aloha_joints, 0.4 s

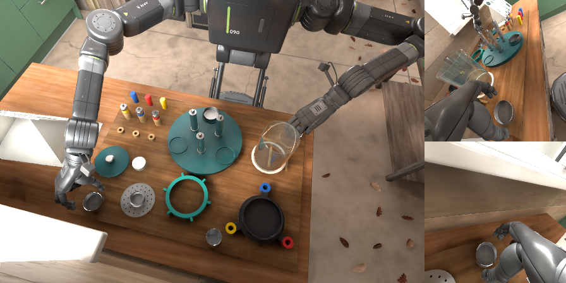R joints 104 34 -116 48 79 -46 77, 748 -373 61, 20 21 -96, 71 -70 0, 75, tips 15 2 124, 24 92 126, 6 92 125, -10 40 66, -21 39 60. L joints 72 86 -69 134 88 -51 -5, 361 247 63, 0 0 -100, -62 79 0, 75, tips 15 -2 124, 24 -91 126, 6 -92 125, -10 -40 66, -21 -39 59. Torso joints 209. Base. Camera 828 25 755, -44 -8 -89, -21 98 1
[1.258, 1.497, -1.212, 2.336, 1.543, -0.890, -0.092, 0.78, 0.015, -0.002, 0.124, 0.024, -0.091, 0.126, 0.006, -0.092, 0.125, -0.010, -0.040, 0.066, -0.021, -0.039, 0.059, 1.807, 0.591, -2.020, 0.846, 1.376, -0.810, 1.337, 0.78, 0.015, 0.002, 0.124, 0.024, 0.092, 0.126, 0.006, 0.092, 0.125, -0.010, 0.040, 0.066, -0.021, 0.039, 0.060, 0.209, 0.000, 0.000, 0.000]

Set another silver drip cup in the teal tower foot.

[1.238, 1.488, -1.226, 2.330, 1.515, -0.869, -0.089, 0.74, 0.015, -0.005, 0.124, 0.024, -0.089, 0.126, 0.006, -0.089, 0.125, -0.010, -0.040, 0.065, -0.021, -0.040, 0.059, 1.807, 0.591, -2.020, 0.846, 1.376, -0.810, 1.337, 0.79, 0.015, 0.002, 0.124, 0.024, 0.092, 0.125, 0.006, 0.091, 0.125, -0.010, 0.040, 0.066, -0.021, 0.039, 0.060, 0.209, 0.000, 0.000, 0.000]
